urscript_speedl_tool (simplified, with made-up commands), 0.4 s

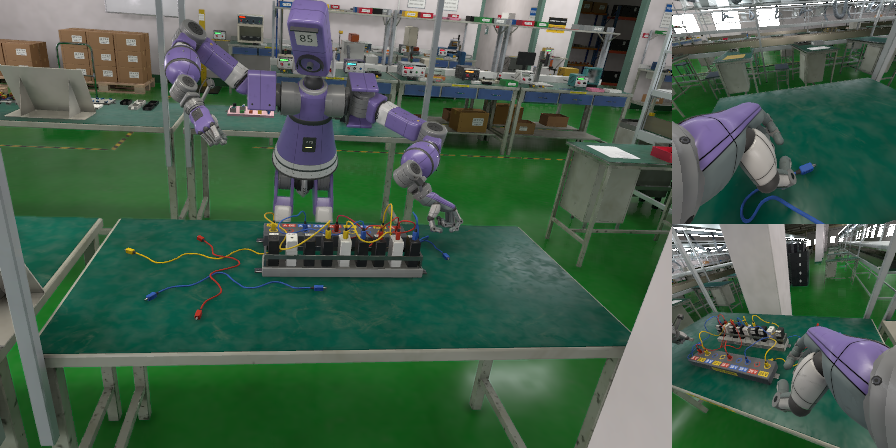R -315 425 1528, 62 77 12, 15 3 -99, 9, tips 17 30 107, 18 64 108, 6 44 74, -10 40 66. L 388 627 1397, 13 87 -47, -98 3 -21, 11, tips 17 -29 107, 18 -66 107, 6 -44 74, -10 -40 66. Base. Camera 692, 3 40 91, 100 -7 0

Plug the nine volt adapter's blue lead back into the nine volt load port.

right: speedl(in_tool([0.000, 0.000, 0.000, 0.00, 0.00, 0.00]), a=5)
right: rq_move(231)
right: set_thumb([0.000, 0.000, 0.000])
right: set_index([0.000, 0.000, 0.000])
right: set_middle([0.000, 0.000, 0.000])
right: set_ring([0.000, 0.000, 0.000])
left: speedl(in_tool([-0.017, 0.023, 0.082, 0.00, 0.00, -0.14]), a=5)
left: rq_move(226)
left: set_thumb([0.000, 0.000, 0.000])
left: set_index([0.000, 0.000, 0.000])
left: set_middle([0.000, 0.000, 0.000])
left: set_ring([0.000, -0.003, 0.000])
set_base([0.000, 0.000, 0.000])
